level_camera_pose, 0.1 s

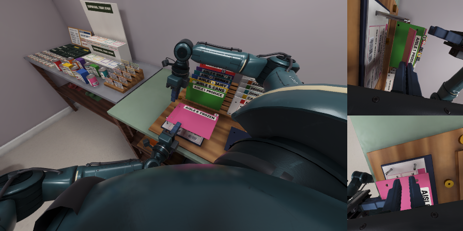R 5 367 432, -15 99 -7, 50 14 85, 16. L 21 429 315, 49 0 87, 0 -100 0, 2. Base. Head -35 49. Camera 515, 0 75 66, 100 0 0
R501592358485599493550514585016 L505607329549500587500400500002 B500500500 E500500

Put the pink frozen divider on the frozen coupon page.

R512587358483598496550512586016 L501608331549500587500400500000
